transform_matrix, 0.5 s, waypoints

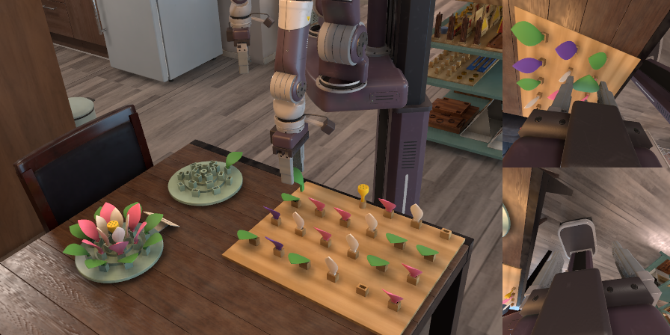R 322 -137 212, 0 0 -100, 0 -100 0, 94. L 201 406 149, -1 0 -100, -47 -88 1, 47. Base. Camera 239 1498 872, 5 -84 -54, -100 -1 -7
right matrix: 1.000 0.000 -0.001 0.322 0.000 -1.000 -0.003 -0.137 -0.001 0.003 -1.000 0.212; gripper: 0.094
left matrix: 0.882 -0.471 -0.014 0.201 -0.471 -0.882 0.001 0.406 -0.013 0.005 -1.000 0.149; gripper: 0.047
base: 0.000 0.000 0.000

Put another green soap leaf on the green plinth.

right matrix: 1.000 0.000 -0.001 0.322 0.000 -1.000 -0.002 -0.137 -0.001 0.002 -1.000 0.212
left matrix: 0.486 -0.874 -0.009 0.324 -0.874 -0.485 -0.018 0.280 0.011 0.016 -1.000 0.146; gripper: 0.038
